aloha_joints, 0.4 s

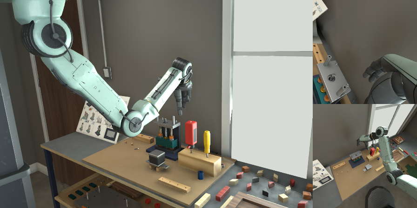R joints 3 32 94 25 -93 -31, 720 68 274, 4 3 -100, 79 61 5, 96, tips 20 -2 150, 30 113 150, 8 112 150, -13 48 79. Torso joints 734. Base. Camera -233 -786 641, 66 71 -26, 72 -69 -6
[0.053, 0.558, 1.649, 0.431, -1.631, -0.549, 0.83, 0.020, -0.002, 0.150, 0.030, 0.113, 0.150, 0.008, 0.112, 0.150, -0.013, 0.048, 0.079, 0.734, 0.000, 0.000, 0.000]

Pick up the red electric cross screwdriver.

[0.102, 0.492, 1.833, 0.276, -1.708, -0.332, 0.63, 0.020, 0.009, 0.149, 0.031, 0.097, 0.150, 0.008, 0.100, 0.150, -0.013, 0.048, 0.079, 0.734, 0.000, 0.000, 0.000]
